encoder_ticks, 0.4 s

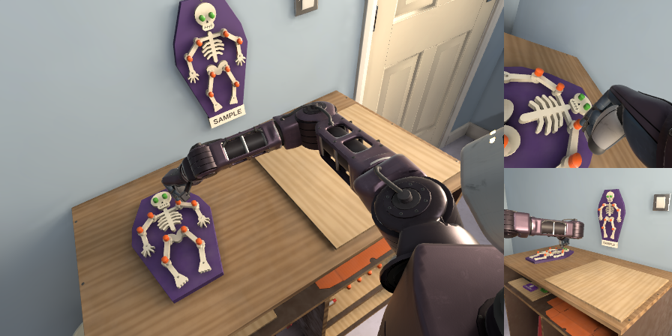R joints 63 71 -71 95 44 -52 60, 557 -401 54, 17 -2 -99, 92 -36 16, 0, tips 18 37 68, 14 40 105, 5 37 62, -8 34 56, -19 33 51. Torso joints 604. Base. Camera 219 83 640, 17 -70 -69, -99 -11 -13
2760,2861,1244,3130,2544,1454,2725,0,18,37,68,14,40,105,5,37,62,-8,34,56,-19,33,51,604,0,0,2048

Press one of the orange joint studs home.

2740,2852,1238,3111,2533,1477,2732,0,18,38,68,14,41,105,5,37,63,-8,34,56,-19,33,51,603,0,0,2048
